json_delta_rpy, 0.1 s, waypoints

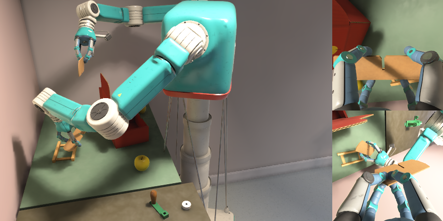R 434 149 392, -12 66 -74, 45 70 56, 1, tips 0 -7 122, 7 0 123, 0 8 123, -7 0 123. L 446 259 119, -17 -44 -88, -49 82 -31, 79, tips 0 47 123, 45 0 123, 0 -45 123, -46 0 123. Base. Camera -93 1146 733, 18 -87 -46, -98 -20 0

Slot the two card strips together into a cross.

{"right": {"position": {"x": 1.2, "y": -0.3, "z": 0.1}, "rotation": {"roll": 0.2, "pitch": -0.3, "yaw": -0.2}, "grip": 0.00, "thumb": {"thumb_x": 0.0, "thumb_y": 19.1, "thumb_z": -13.2}, "index": {"index_x": -29.1, "index_y": 0.0, "index_z": -25.1}, "middle": {"middle_x": -1.0, "middle_y": -31.0, "middle_z": -27.0}, "ring": {"ring_x": 29.9, "ring_y": 0.0, "ring_z": -23.1}}, "left": {"position": {"x": -14.2, "y": 9.5, "z": 42.3}, "rotation": {"roll": -9.1, "pitch": 15.4, "yaw": 19.6}, "grip": 0.51, "thumb": {"thumb_x": 0.0, "thumb_y": -2.0, "thumb_z": 0.0}, "index": {"index_x": -3.7, "index_y": 2.0, "index_z": -0.6}, "middle": {"middle_x": 0.0, "middle_y": 3.7, "middle_z": -0.2}, "ring": {"ring_x": 4.2, "ring_y": 2.0, "ring_z": -0.9}}}
